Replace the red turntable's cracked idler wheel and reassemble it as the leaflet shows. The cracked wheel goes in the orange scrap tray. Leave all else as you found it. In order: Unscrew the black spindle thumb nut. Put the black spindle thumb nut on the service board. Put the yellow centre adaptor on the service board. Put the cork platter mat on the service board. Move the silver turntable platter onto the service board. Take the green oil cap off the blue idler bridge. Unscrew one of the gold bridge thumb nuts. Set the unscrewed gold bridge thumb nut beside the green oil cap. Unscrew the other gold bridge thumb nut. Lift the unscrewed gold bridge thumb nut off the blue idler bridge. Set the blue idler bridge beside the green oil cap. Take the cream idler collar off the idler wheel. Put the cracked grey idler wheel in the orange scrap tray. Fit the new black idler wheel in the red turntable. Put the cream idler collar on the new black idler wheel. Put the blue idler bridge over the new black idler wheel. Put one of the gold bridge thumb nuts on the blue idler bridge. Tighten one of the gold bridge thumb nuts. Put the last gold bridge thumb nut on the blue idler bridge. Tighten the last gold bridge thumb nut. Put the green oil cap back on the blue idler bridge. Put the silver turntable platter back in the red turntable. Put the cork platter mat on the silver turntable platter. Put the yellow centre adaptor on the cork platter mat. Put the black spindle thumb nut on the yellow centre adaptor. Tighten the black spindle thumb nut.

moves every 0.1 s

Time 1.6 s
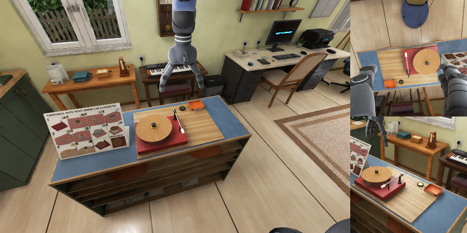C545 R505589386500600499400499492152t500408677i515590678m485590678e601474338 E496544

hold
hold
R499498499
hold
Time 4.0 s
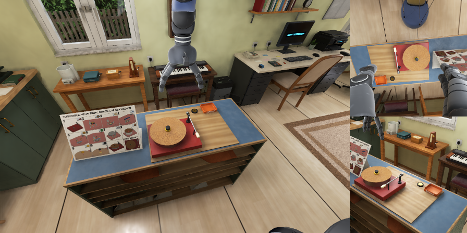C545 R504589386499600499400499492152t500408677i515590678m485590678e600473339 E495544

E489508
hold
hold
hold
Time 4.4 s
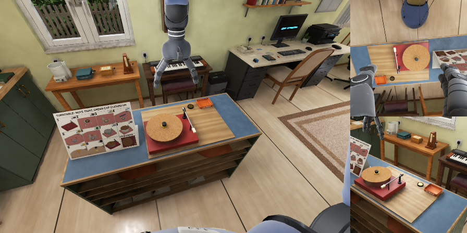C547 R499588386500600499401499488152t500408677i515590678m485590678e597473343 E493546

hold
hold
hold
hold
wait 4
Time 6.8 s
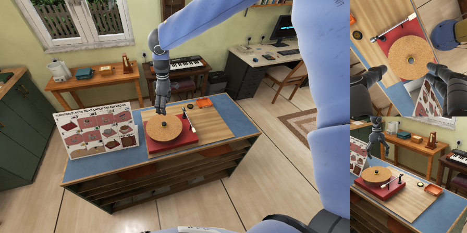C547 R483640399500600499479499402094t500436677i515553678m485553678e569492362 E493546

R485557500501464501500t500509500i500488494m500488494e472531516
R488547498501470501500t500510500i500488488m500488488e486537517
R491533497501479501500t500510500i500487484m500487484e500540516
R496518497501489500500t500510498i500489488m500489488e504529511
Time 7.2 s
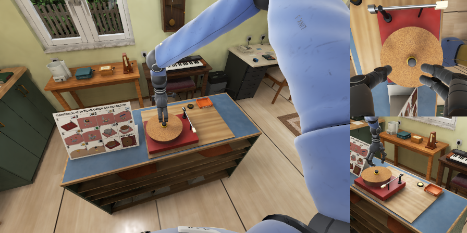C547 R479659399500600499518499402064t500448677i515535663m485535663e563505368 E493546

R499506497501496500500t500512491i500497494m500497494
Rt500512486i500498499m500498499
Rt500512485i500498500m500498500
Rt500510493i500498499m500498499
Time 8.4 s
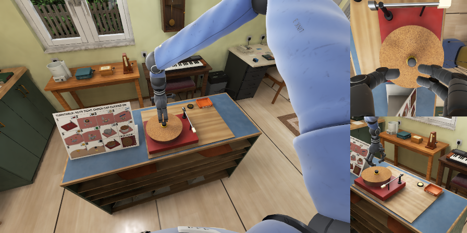C547 R478659399500600500519500402037t500469659i515529660m485529660e563508369 E493546

R500500498500516500500i500501500m500501500e515525507
R501502498500528500500
R501502499500537500500
R499502498500542500500
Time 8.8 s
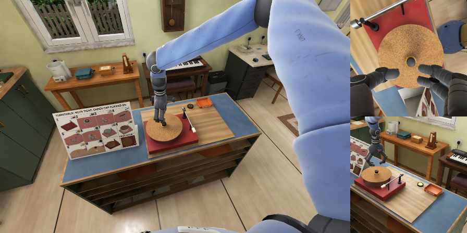C547 R478660399500600500475499403039t500468659i515530660m485530660e568517371 E493546

R499502497501544500500e509519504
R500502498501545500500
R500502497500544500500
R500502498500544500500e505521504
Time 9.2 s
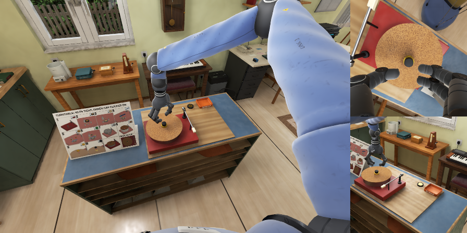C547 R479661398499600500421500438039t500468659i515530660m485530660e573525373 E493546

R500502498500544500500
R500502498500543500500e504514502
R500502497500543500500e502508501
R499501497500544500500
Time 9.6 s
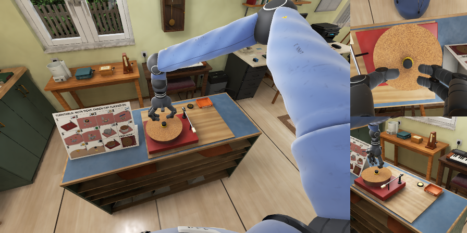C547 R479662398500600500401500489039t500468659i515530660m485530660e575530373 E493546

R500501497500544500500e504516502
R500503498500544500500
R500502498501544500500
R500502498501544500500e505516501
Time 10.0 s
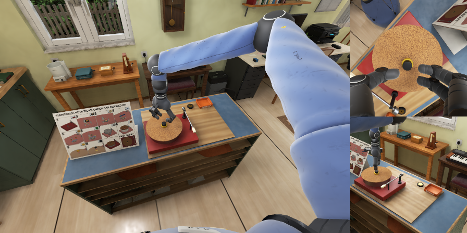C547 R479664397500600500419500558039t500468659i515530660m485530660e577537374 E493546

R500502497500544500500
R500502497500542500500
R500501498500536500500
R500501498500525500500e500509501
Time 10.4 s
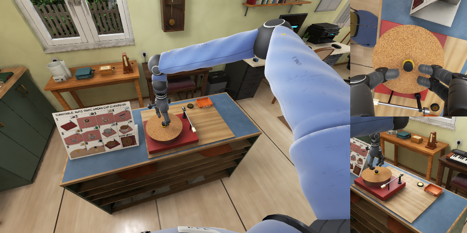C547 R480664397500600500463500593039t500468659i515530660m485530660e579542374 E493546

R499500499500512500500
hold
hold
hold
hold
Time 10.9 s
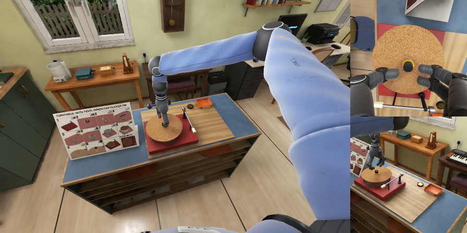C547 R480666397500600500468500595039t500468659i515530660m485530660e579544374 E493546

R499504498
R499510498
R500514499
R499514499
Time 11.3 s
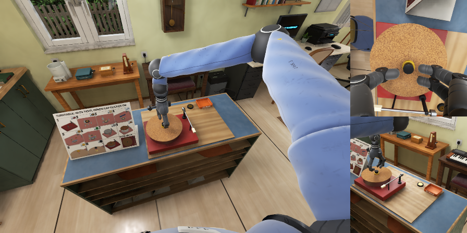C547 R480670397500600500468500595039t500468659i515530660m485530660e579547375 E493546

R499514499
R499512499
R499510499
R499507499
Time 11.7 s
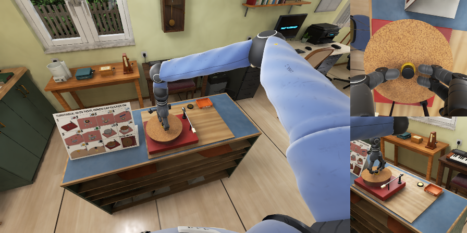C547 R480675397500600500468500595039t500468659i515530660m485530660e578551375 E493546

R499504498
hold
hold
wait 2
Rt500505500i500496500m500496500
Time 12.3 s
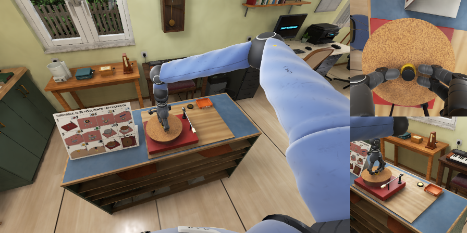C547 R480677397500600500468500595039t500468659i515530660m485530660e578552375 E493546

Rt500506500i500495500m500495500
Ri500495500m500495500
Rt500503500i500495500m500495500
Rt500497500i500495500m500495500
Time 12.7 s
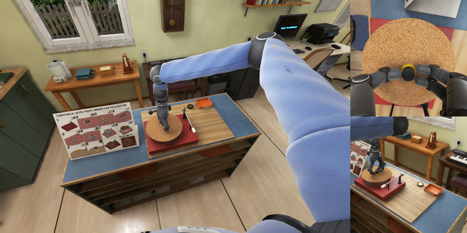C547 R480677397500600500468500595028t500474659i515524660m485524660e578552375 E493546

Ri500495500m500495500
Ri500495500m500495500
Ri500495500m500495500
Ri500495500m500495500
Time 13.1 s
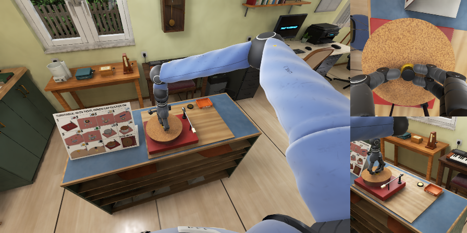C547 R480677397500600500468500595025t500470659i515518660m485519660e578552375 E493546

Ri500495500m500499500
Rt500504499i500499499m500499499
Rt500509498i500497498m500496498
Rt500513495i500493496m500492496
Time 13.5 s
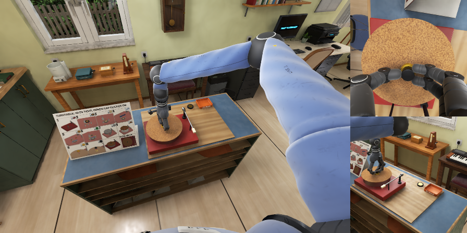C547 R480677397500600500468500595020t500474658i515517660m485518660e578552375 E493546

Rt500513494i500490495m500489495
Rm500489494
Rt500513494i500488494m500487494
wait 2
R499499499500492499500e497496501
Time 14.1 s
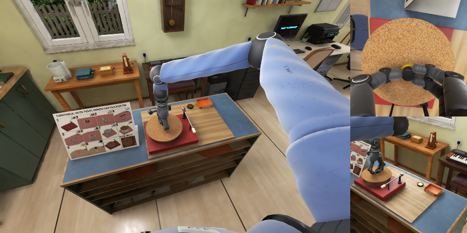C547 R480677397499600500468500595019t500475658i515517660m485518660e579552375 E493546

R499499499500482499500
R499499499500467499500
R499499499499456500500e495487500
R500499499499450500500
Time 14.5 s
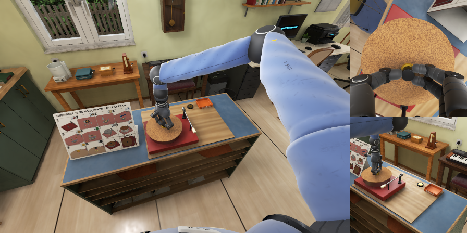C547 R480676397500600500425499566019t500475658i515517660m485517660e577546375 E493546

R500498499499449499500e491484500
R500499499499449499500
R500499499500450499500e490484500
R500499500500449500500e489481499
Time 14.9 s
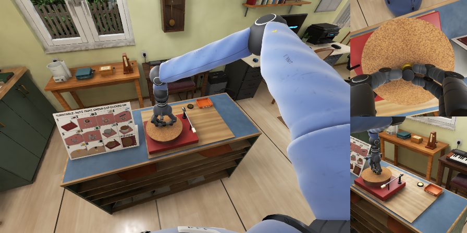C547 R480677397500600500400500496019t500475658i515517660m485517660e574540375 E493546

R500499500500448499500
R500498500500449499500
R500499500500449499500e486483499
R499499500500449499500
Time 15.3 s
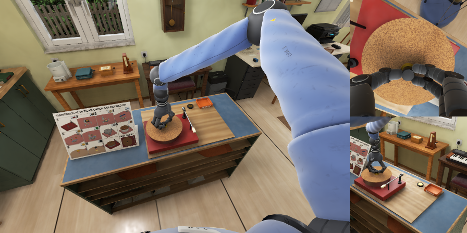C547 R480676397499600500423499436019t500475658i515517660m485517660e570531374 E493546

R499499501500450499500e484482498
R499498501500450499500
R499498501501448499500e483482497
R499499501501448500500e482480496
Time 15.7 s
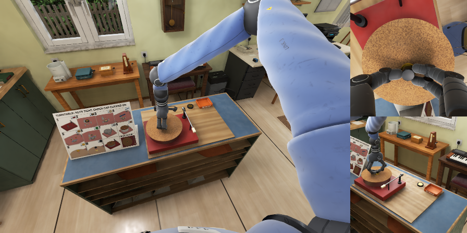C547 R480676397500600499497499400019t500476658i515517660m485518661e564523373 E493546

R499499501501447500500
R498499501501447500500
R498499501500447499500e479481495
R498498501501446499500
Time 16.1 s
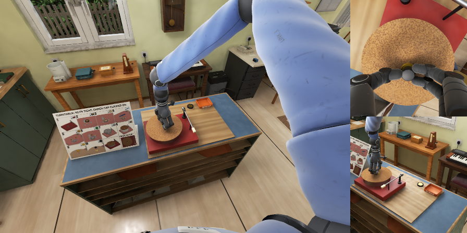C547 R480676397500600499568499426019t500476658i515517660m485518661e556514371 E493546

R498498501501446500500e478482494
R498498501501447501500
R498498500500446500500e476483493
R498498500500448500500
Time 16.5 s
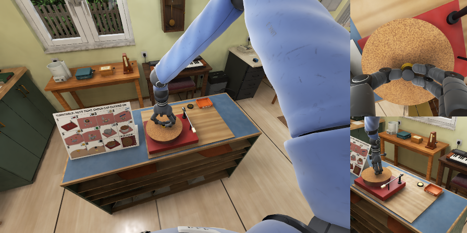C547 R480676397501600499600499495019t500476658i515517661m485518661e546506368 E493546

R497498500501450500500e485491495
R497498500501450501500e495497498
R498498500500451501500e500503501
R498498500500452500500e502504502
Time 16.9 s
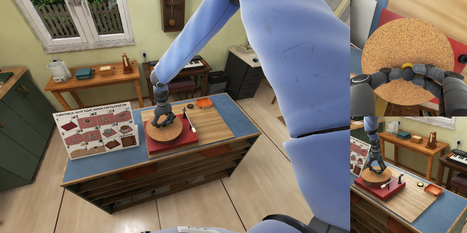C547 R480676397500600500578500563019t500476658i515517660m485518661e542502367 E493546

R498498499500452500500e502504502
R498498499500452500500e502504502
R498498499499457500500e502504502
R498498499499474500500
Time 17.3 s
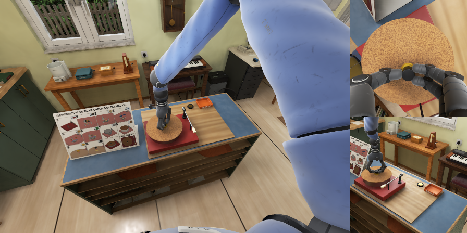C547 R480676397501600500524500597019t500476658i515517660m485518661e543502367 E493546

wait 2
Rt500511495i500489494
Rt500505498i500495498m500494498
Rt500499500i500501500m500501500
Rt500498500i500502500m500502500
Rt500497500i500503500m500503500
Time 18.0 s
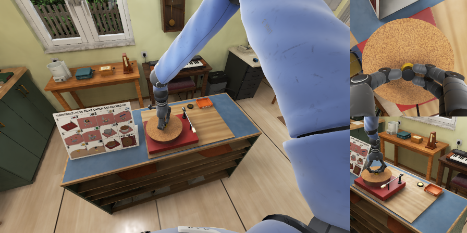C547 R480676397500600500522500598022t500474659i515518661m485519661e542502367 E493546

Rt500496500i500504500m500504500
Rt500492500i500511499m500511499
Rt500496499m500509499
Rt500499500
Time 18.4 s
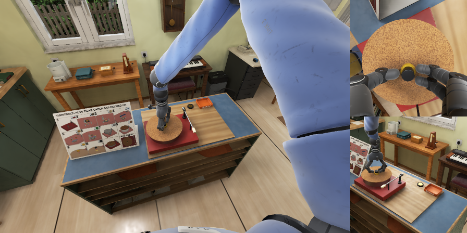C547 R480676397500600500522500598037t500467658i515527660m485527660e543502367 E493546

Rt500502500i500502500m500502500
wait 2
R499499499
R499499499500501500500
R500499499500502500500e510509504
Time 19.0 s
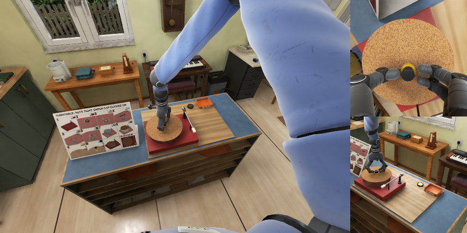C547 R480676397500600500522500597037t500469658i515529660m485529660e543503367 E493546

R500498498501510500500e523519509
R500498498501520500500e533528512
R500498499500533500500e532531512
R499499499500544500500
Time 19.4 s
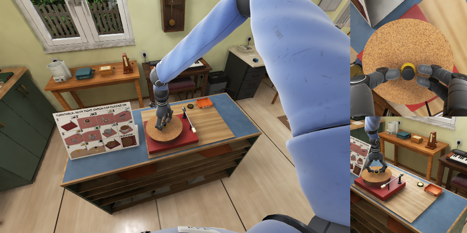C547 R480675397500600500549500587037t500469658i515529660m485529660e555511370 E493546

R498499499500551500500
R498500498500552500500
R499499499501553500500
R499499499501553500500e514521504
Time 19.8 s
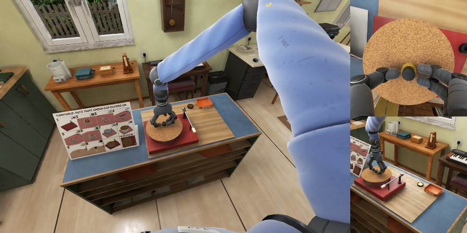C547 R480676397500600500596500529037t500469658i515529660m485529660e563521373 E493546

R499499499500552500500
R499499498500552500500
R499499499500551500500
R499500499500551500500e509521503
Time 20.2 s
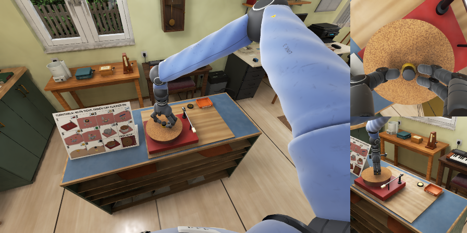C547 R480675397500600500593500463037t500469658i515529660m485529660e569529374 E493546

R499499499500550500500
R498498498501550499500
R499499498501551499500
R499499498500549500500e509518501
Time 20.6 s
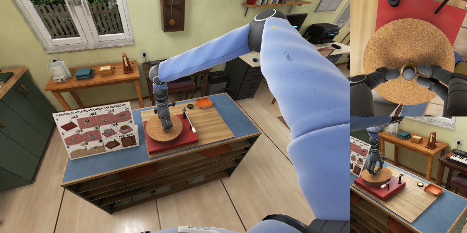C547 R480675397500600500535500407037t500469658i515529660m485529660e573537375 E493546

R500499499500547500500
R499499499500545500500e502512501
R498499499501544500500e500509501
R498499499501547500500
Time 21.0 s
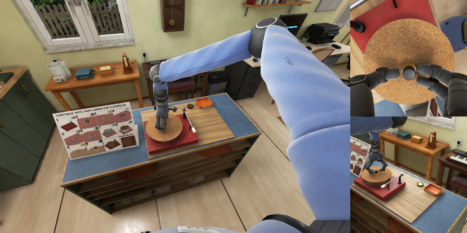C547 R480675397500600500469500405037t500469658i515529660m485529660e575542375 E493546

R499500498500550500500e507516500
R500499499500551500500
R500499499500550500500
R499498499500551500500
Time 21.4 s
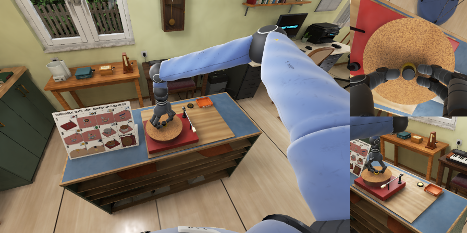C547 R480674397500600500413500450037t500469658i515529660m485529660e578548375 E493546

R499499499500551500500
R499499498500550500500
R499499498501551500500
R499499499501551500500e501510500
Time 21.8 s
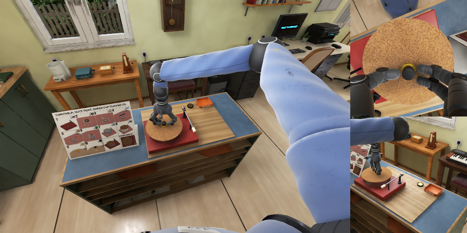C547 R480674397500600500403500523037t500469658i515529660m485529660e581556375 E493546

R499499499500550500500
R499499499500551500500
R499501498500550500500e502518499
R499498499501550500500
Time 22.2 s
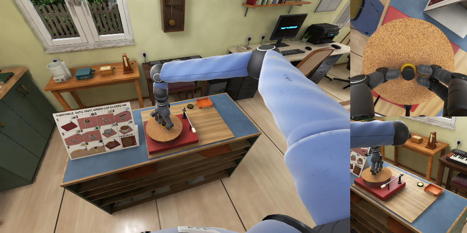C547 R480676397500600500436500577037t500469658i515529660m485529660e582562374 E493546

R499498499501536500500
R499499498500516500500
hold
R499499499
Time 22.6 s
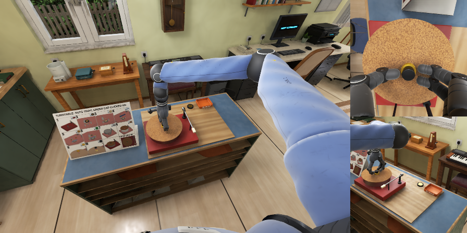C547 R480676397500600500473500596037t500469658i515529660m485529660e582565374 E493546

hold
hold
Rt500506500i500495500m500495500e498493501
R499499498
R498499499i500495500m500495500e497494501
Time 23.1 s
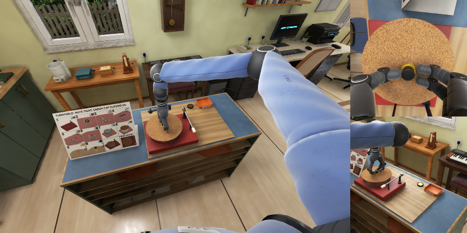C547 R480675397500600500473500596030t500473658i515526660m485526660e582563374 E493546

R499500499500499499500t500498500i500495500m500495500
R499499499500498500500i500495500m500495500
R499499499500494500500i500495500m500495500
R500498499500477500500i500495500m500495500
